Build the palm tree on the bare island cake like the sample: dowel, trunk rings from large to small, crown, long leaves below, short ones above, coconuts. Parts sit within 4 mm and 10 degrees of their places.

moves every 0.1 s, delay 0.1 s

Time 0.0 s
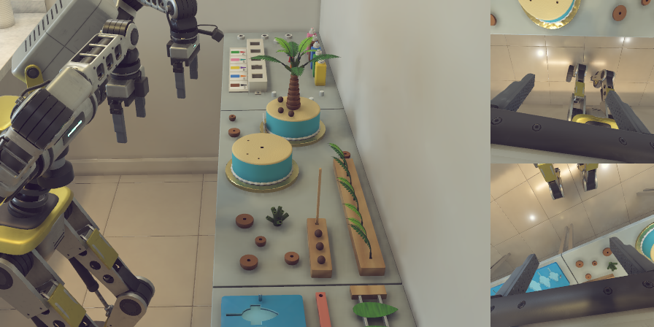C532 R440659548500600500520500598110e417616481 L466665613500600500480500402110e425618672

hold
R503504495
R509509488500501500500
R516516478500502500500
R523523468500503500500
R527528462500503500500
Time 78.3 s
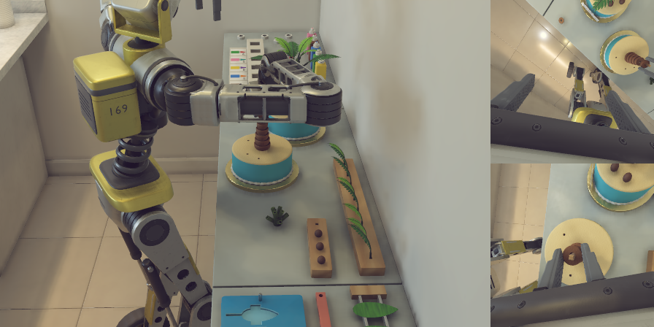C532 R515698635485588545595500531028e545642542 L477640687500600500548500412110e408594704

R500508500
hold
hold
hold
R500500500500500500513 L494508505499492501500
R500499499 L487516511499482502500
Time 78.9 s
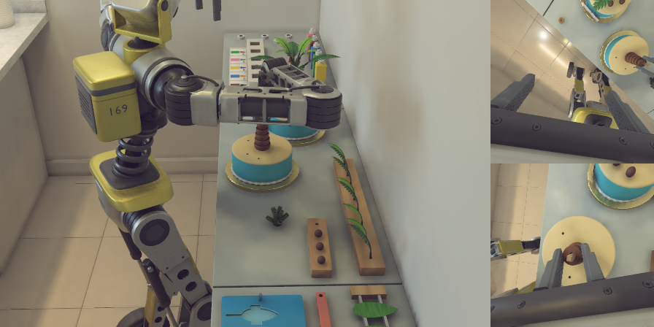C532 R515701635485588545595500531028e545644542 L477640687500600500548500412110e408594704

R501493497 L480526519497471503500
R503485493 L475532523496462504460
R504477489 L472536525495458504460
R507475484e495486482 L472537525495457503460
R522492477e493496470 L474538525495457502460
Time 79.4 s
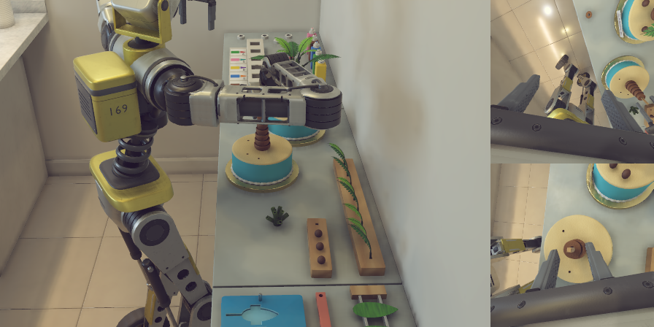C532 R517693631485588545595500531041e544640536 L465656698496600491591500459070e393609711

R538511473e490508465 L477537524495459501500
R538519475e491510470 L486532518496466501500e479554509
R530516480 L493527513497474500500e486533502
R526512484 L495522511498478500500e486499493
R524513484 L495525511497476500500e485480486
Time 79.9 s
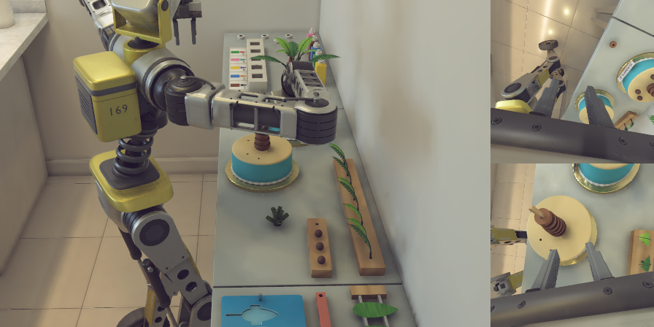C532 R532697620485588545595500531041e539643523 L457672708503598483599500517041e384630715

R523511485 L498534515496468499500e487482487
R520510487 L502544517495461497500e491491491
R511506493 L508548517496458496500
L513548515497457496500
L519546511497457495500
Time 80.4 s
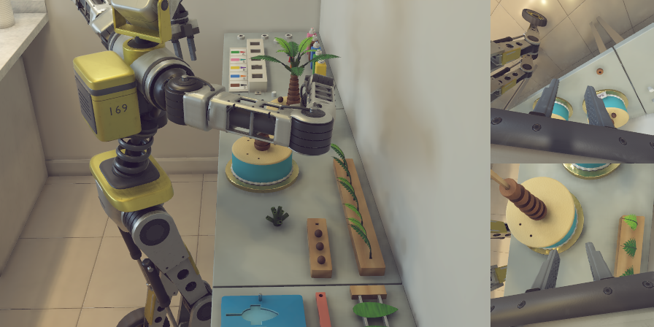C532 R542703612485588545595500531041e537645517 L458692715518597482570500572041e379624710

L525543508498458494500
L529539505499460494500
L531535502500461494500
L534532500501462495500
L537531499501461495500
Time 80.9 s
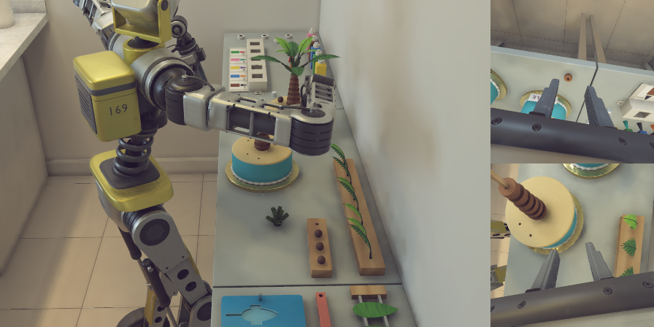C532 R542703612485588545595500531041e537645517 L472716719536593502494500600041e386643718

L539531499502460494500
L539531500504459494500
L533527500504464496500
L524519499503473497500
L513511499502484498500
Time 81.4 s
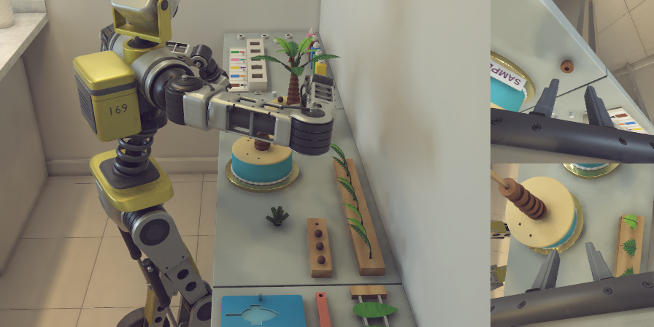C532 R542703613485588545595500531041e537645518 L491732718533589530432500574041e403681714

L505504500
hold
hold
L500502500
L499508500
